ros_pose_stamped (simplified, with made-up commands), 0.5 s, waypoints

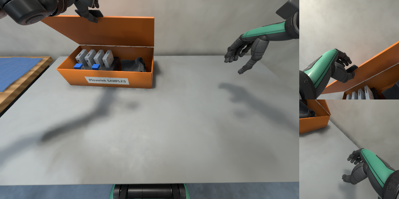R 504 -299 162, -1 0 -100, 99 14 -1, 52, tips 14 14 124, 21 80 125, 4 80 125, -13 81 121, -28 83 109. L 627 181 278, 70 -5 -71, -71 6 -70, 29, tips 15 -25 124, 21 -68 125, 4 -68 125, -12 -70 122, -27 -71 109. Base. Head 0 38. Camera 198 0 368, 60 0 -80, 0 -100 0
right_pose: {position: {x: 0.5038, y: -0.2989, z: 0.1622}, orientation: {x: -0.655, y: -0.755, z: 0.006, w: 0.003}}
right_gripper: {position: 0.0516}
right_thumb: {thumb_x: 0.0144, thumb_y: 0.0136, thumb_z: 0.1243}
right_index: {index_x: 0.0211, index_y: 0.0803, index_z: 0.1253}
right_middle: {middle_x: 0.0038, middle_y: 0.0802, middle_z: 0.1253}
right_ring: {ring_x: -0.0127, ring_y: 0.0807, ring_z: 0.1213}
right_little: {little_x: -0.0280, little_y: 0.0829, little_z: 0.1095}
left_pose: {position: {x: 0.6266, y: 0.1810, z: 0.2783}, orientation: {x: -0.629, y: 0.679, z: -0.276, w: 0.260}}
left_gripper: {position: 0.0287}
left_thumb: {thumb_x: 0.0148, thumb_y: -0.0246, thumb_z: 0.1243}
left_index: {index_x: 0.0205, index_y: -0.0683, index_z: 0.1250}
left_middle: {middle_x: 0.0042, middle_y: -0.0684, middle_z: 0.1254}
left_ring: {ring_x: -0.0124, ring_y: -0.0698, ring_z: 0.1220}
left_little: {little_x: -0.0273, little_y: -0.0713, little_z: 0.1091}
base: {forward: 0.0000, left: 0.0000, turn_left: 0.000}
head: {pan: -0.001, tilt: 0.665}

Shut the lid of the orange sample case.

right_pose: {position: {x: 0.5037, y: -0.2990, z: 0.1622}, orientation: {x: -0.656, y: -0.755, z: 0.006, w: 0.003}}
right_gripper: {position: 0.0514}
right_thumb: {thumb_x: 0.0145, thumb_y: 0.0134, thumb_z: 0.1243}
right_index: {index_x: 0.0210, index_y: 0.0805, index_z: 0.1253}
right_middle: {middle_x: 0.0038, middle_y: 0.0807, middle_z: 0.1253}
right_ring: {ring_x: -0.0127, ring_y: 0.0809, ring_z: 0.1213}
right_little: {little_x: -0.0279, little_y: 0.0828, little_z: 0.1095}
left_pose: {position: {x: 0.6033, y: 0.1826, z: 0.2632}, orientation: {x: -0.627, y: 0.677, z: -0.281, w: 0.265}}
left_gripper: {position: 0.0279}
left_thumb: {thumb_x: 0.0150, thumb_y: -0.0252, thumb_z: 0.1240}
left_middle: {middle_x: 0.0043, middle_y: -0.0682, middle_z: 0.1251}
left_ring: {ring_x: -0.0124, ring_y: -0.0703, ring_z: 0.1220}
left_little: {little_x: -0.0277, little_y: -0.0715, little_z: 0.1092}
base: {forward: 0.0000, left: 0.0002, turn_left: 0.000}
head: {pan: 0.001, tilt: 0.665}
